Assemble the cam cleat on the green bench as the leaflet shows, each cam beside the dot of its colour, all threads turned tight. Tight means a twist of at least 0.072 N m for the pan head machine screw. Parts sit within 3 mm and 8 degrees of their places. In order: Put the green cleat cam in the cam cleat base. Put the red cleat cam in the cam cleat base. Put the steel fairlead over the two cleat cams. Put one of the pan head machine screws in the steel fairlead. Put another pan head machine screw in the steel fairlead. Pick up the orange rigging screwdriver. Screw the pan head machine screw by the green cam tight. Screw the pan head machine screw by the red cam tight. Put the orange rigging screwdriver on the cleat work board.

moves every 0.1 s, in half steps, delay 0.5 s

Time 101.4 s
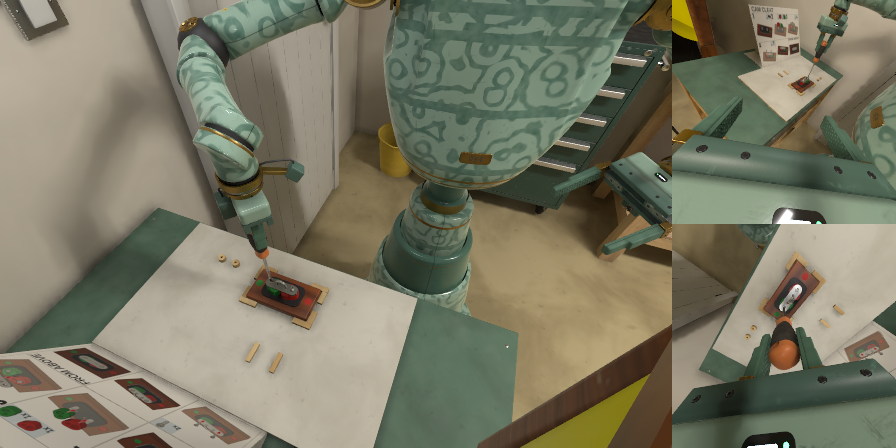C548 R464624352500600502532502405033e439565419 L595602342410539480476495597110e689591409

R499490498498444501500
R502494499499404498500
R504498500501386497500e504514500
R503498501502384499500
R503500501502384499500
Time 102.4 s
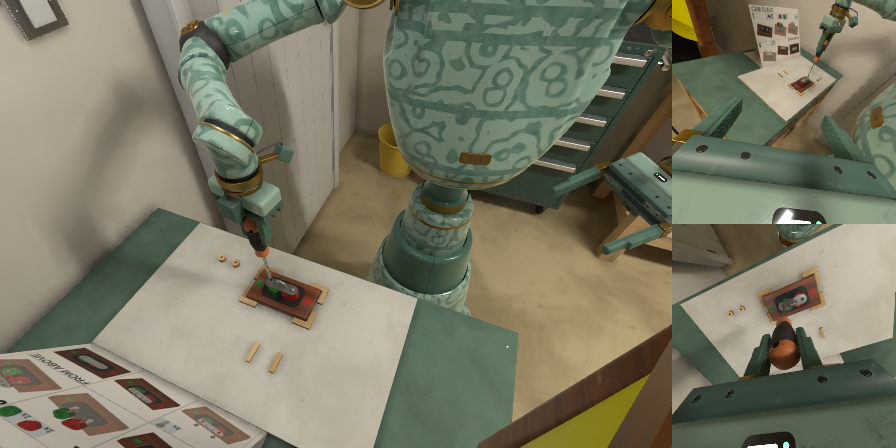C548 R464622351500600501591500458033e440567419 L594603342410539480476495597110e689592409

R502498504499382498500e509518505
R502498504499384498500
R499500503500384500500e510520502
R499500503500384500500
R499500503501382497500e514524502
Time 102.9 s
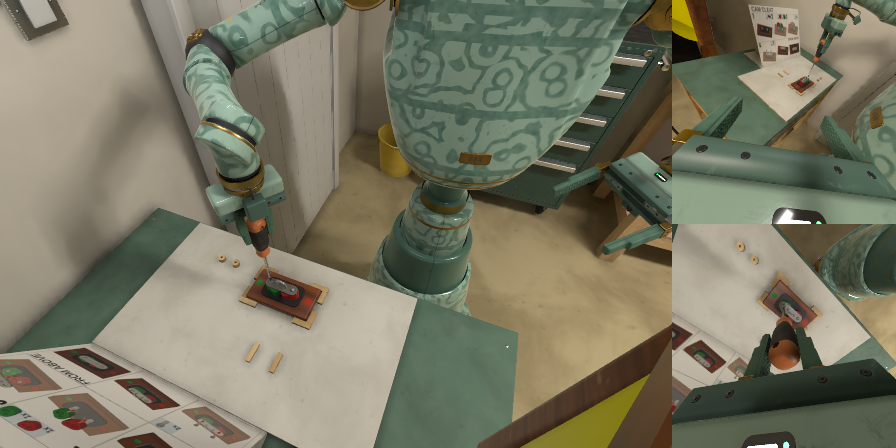C548 R465622352500600502571499570033e442572419 L594602342410539480476495597110e689592409

R499498503501382497500
R499500503499384498500e516526502
R498500501499384498500
R497500499500382500500e519528498
R497498499500382500500
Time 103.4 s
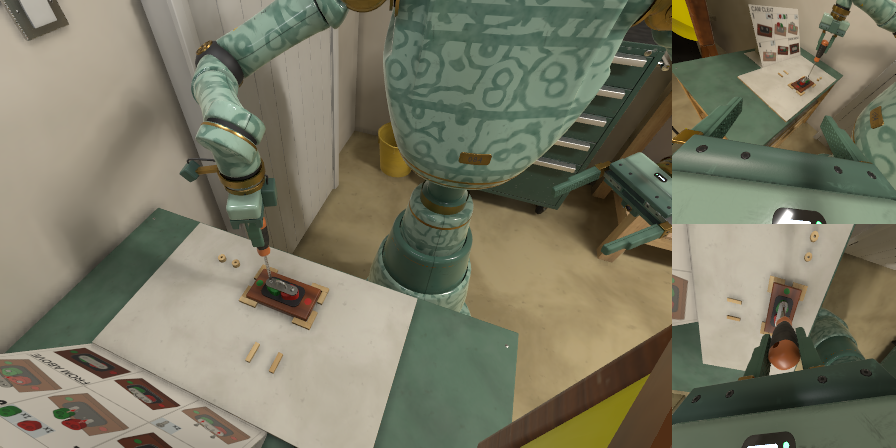C548 R465622352500600501480499598033e444576420 L594603342410539480476495597110e689592409

R498500501501384497500
R498500501501392497500e508510499
R500508500499432498500
R500512500500484500500
R500510500501546502500
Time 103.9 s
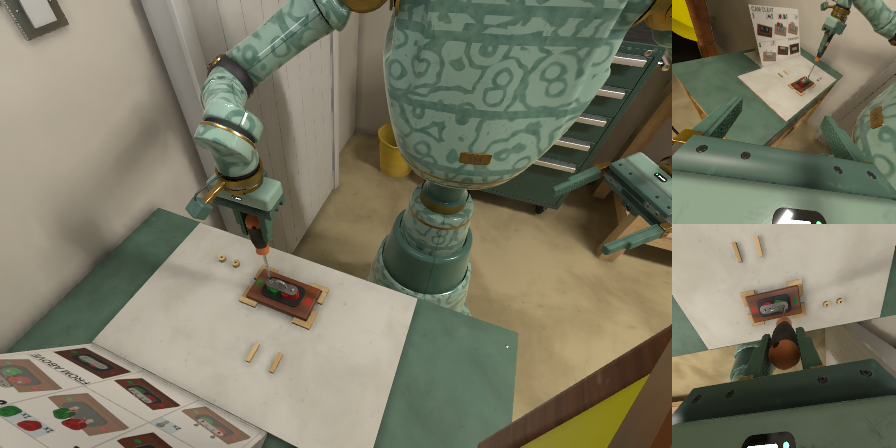C548 R464622352500600501403500526033e448583421 L594602342410539480476495597110e689592409

R501506502501594502500e486484504
R501506502501616502500
R503506501501620502500e484476503
R503506501501620502500
R503506501501622502500e487480499
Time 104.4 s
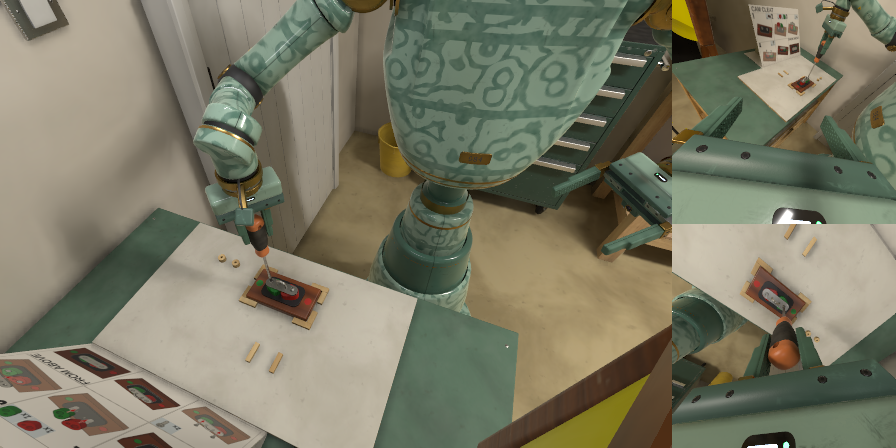C548 R464623352500600501409501459033e450586421 L595603342410539480476495597110e689592409

R502506499501622502500
R502506499501620502500e489484496
R502506499500620500500
R502506499500622500500e493486499
R501506497500620500500
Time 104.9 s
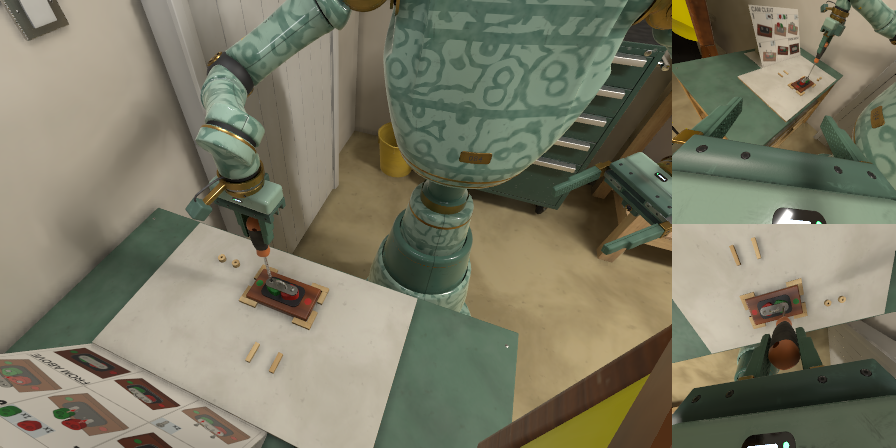C548 R464624352500600500414500551033e447580421 L595602342410539480476495597110e689591409

R501506497500620500500
R501506497500622500500e495490498
R501506497498620501500
R499506498498620501500
R499506498498620501500e496490500
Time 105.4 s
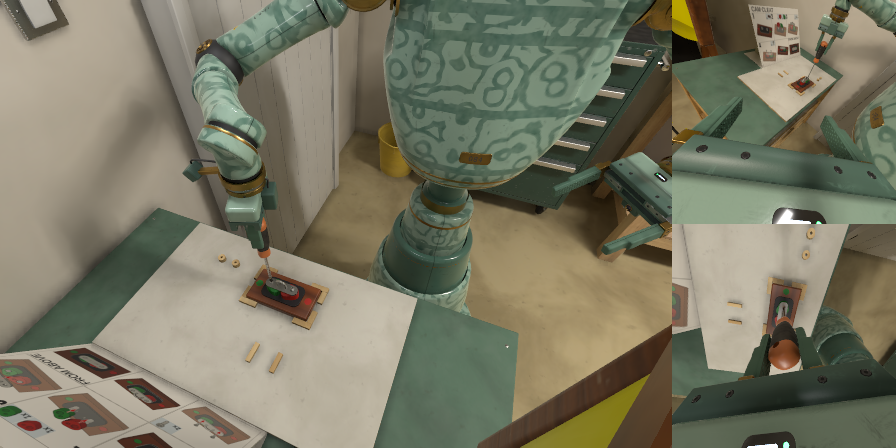C548 R465624352500600501509499600033e443575420 L595602342410539480476495597110e689592409

R499506498498622501500
R497506499498620501500
R497506499498620501500e496492502
R497506499499622503500
R497506499499622503500
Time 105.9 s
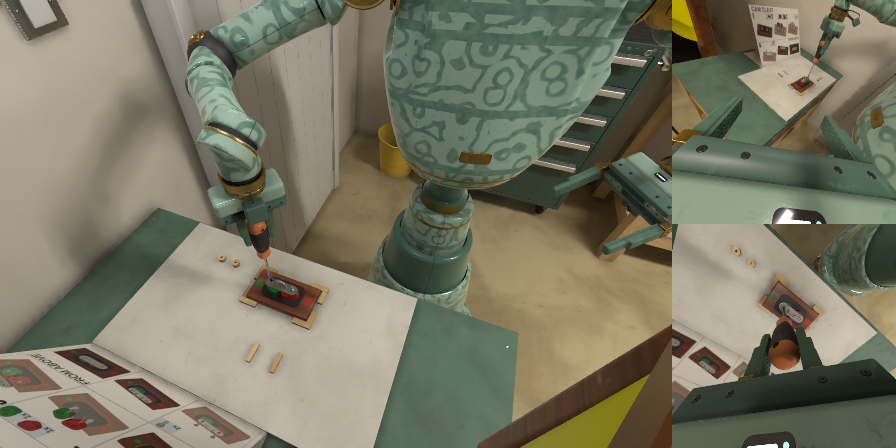C548 R465624352500600502593500536033e441570419 L595603342410539480476495597110e689592409

R496506502496612502500
R498506501496570502500
R497506499498526501500
R499506498
hold
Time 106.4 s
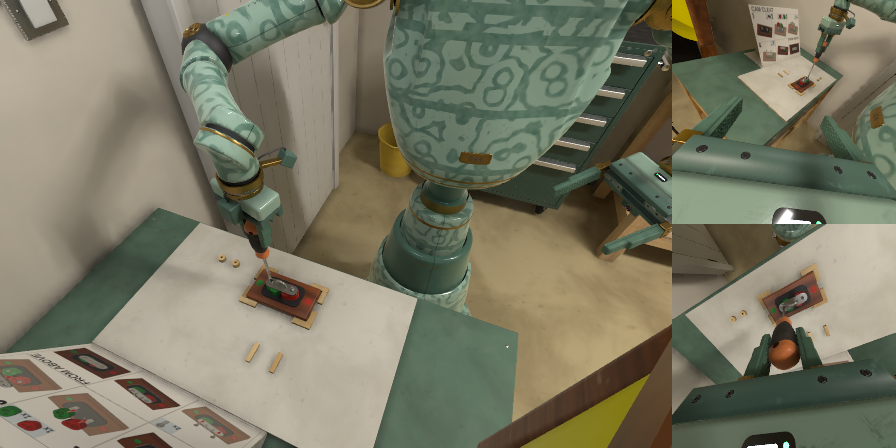C548 R464624351500600502573501431033e440567418 L595603342410539480476495597110e689592409

R500504500
R499496498498496501500
R499490498498484501500e501502502
R499488498498444501500e503508501
R504494498499404498500
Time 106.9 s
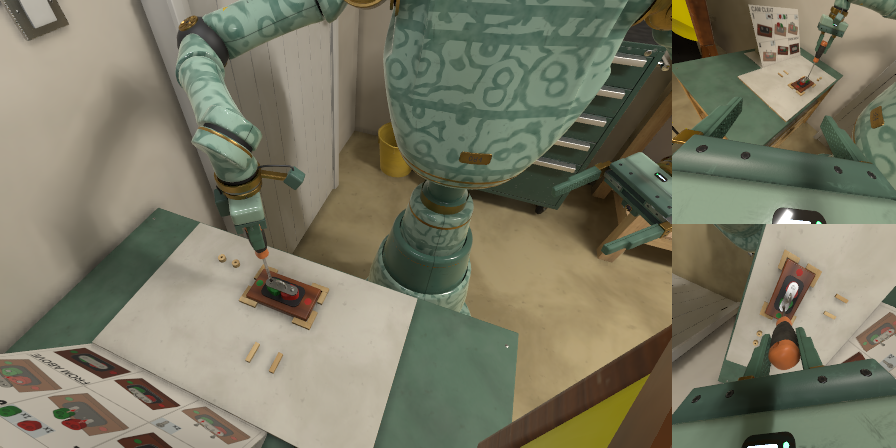C548 R464624352501600502528502404033e439565419 L595603342410539480476495597110e689592409

R503498501502388499500
R502500499502384499500
R502500499501384497500e507518501
R503500501499382498500
R503500503500382500500
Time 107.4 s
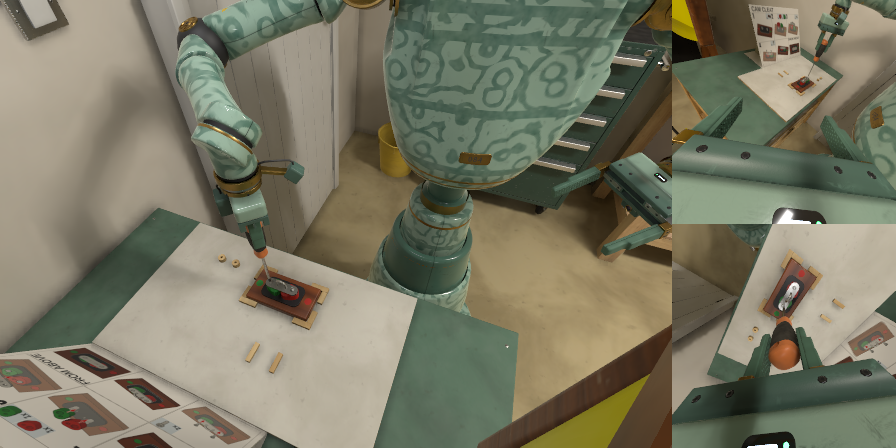C548 R464622351500600501555500417033e439566419 L594603342410539480476495597110e689592409

R503498503500384500500e509518500
R501498502501384497500
R502500504501384497500
R502500504499382498500e511520504
R501500502500382500500
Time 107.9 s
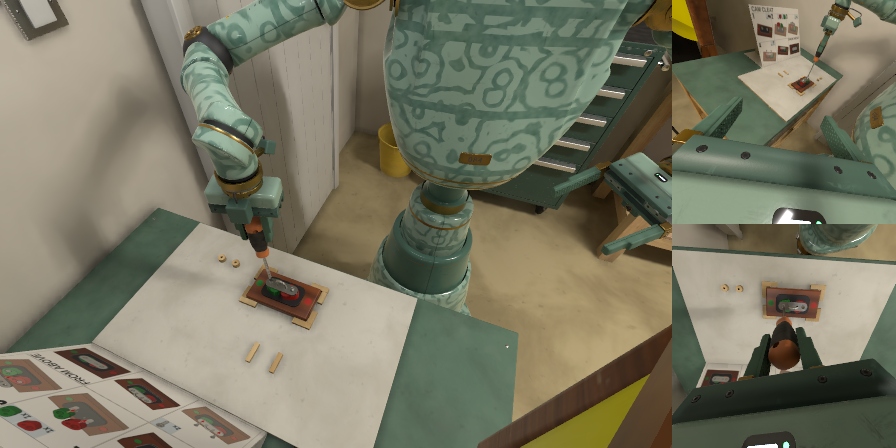C548 R465622351500600501599500512033e441570419 L594603342410539480476495597110e689592409

R499500503500384500500e512522503
R499498503499384498500
R499498503501382497500e512524503
R499500503500382500500
R499500503499384498500e516526502
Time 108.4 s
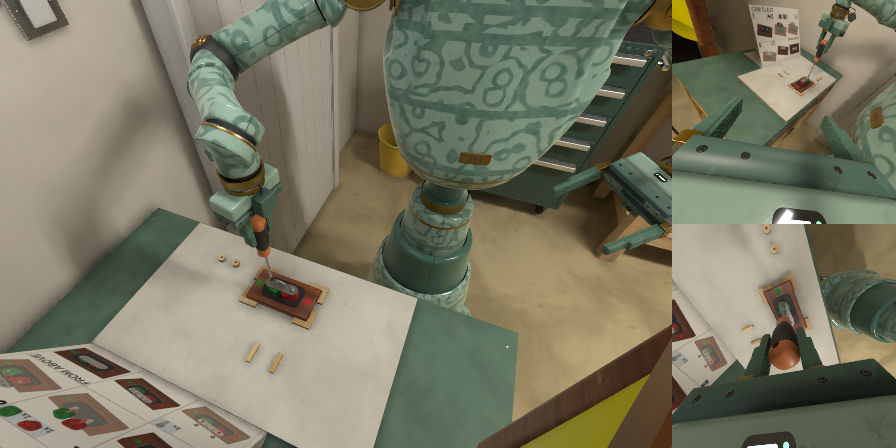C548 R465622352501600501544499590033e443574420 L594603342410539480476495597110e689592409

R498498501499384498500
R498500501502382499500e519528498
R498500501502382499500
R497500499499382498500e510512498
R499500498499392498500
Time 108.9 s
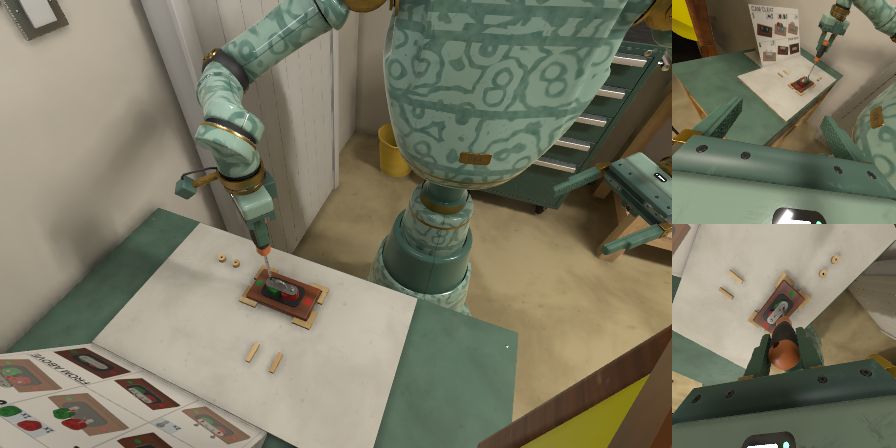C548 R465622352500600501432499573033e447581421 L594603342410539480476495597110e689592409

R500506500499432498500
R500512500
R500510500
hold
hold
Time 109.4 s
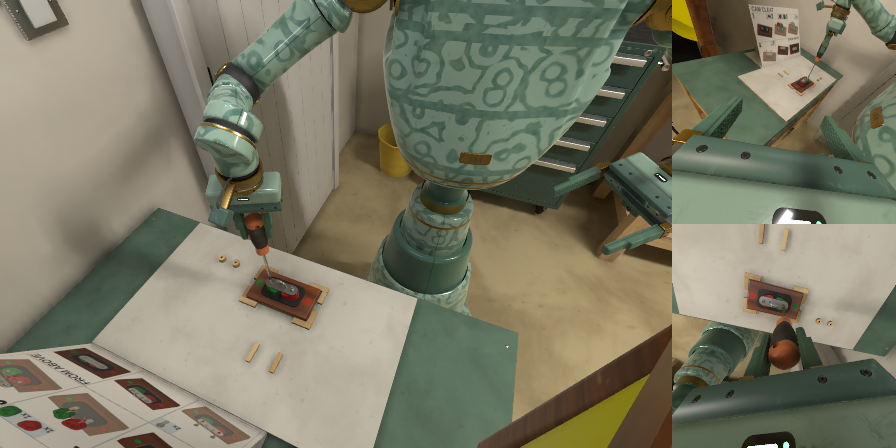C548 R464622352500600501404500472033e450586420 L594603342410539480476495597110e689592409

R501506502501550502500e496496502
R501506502501600502500
R501506502501618502500e482478504
R501504502501620502500
R503504501501620502500e485476500
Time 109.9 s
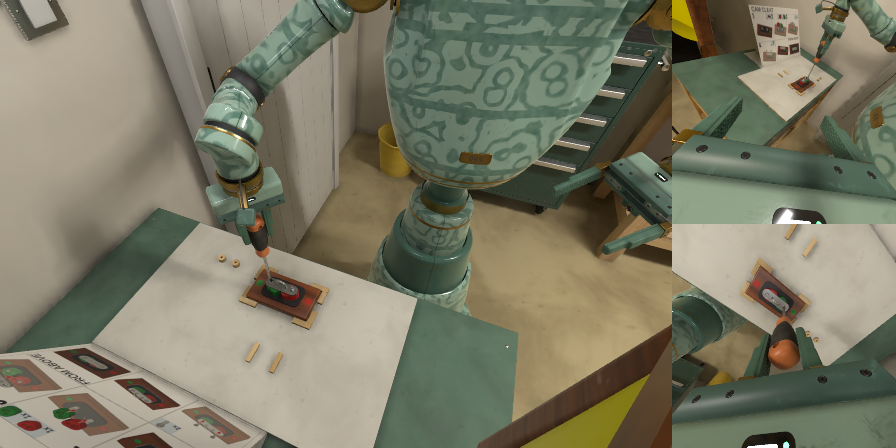C548 R464623352500600501411501454033e452588420 L595603342410539480476495597110e689592409

R503504501501620502500
R503504501501620502500e488480497
R502504499500620500500
R502504499500620500500
R501504497500622500500e491484495
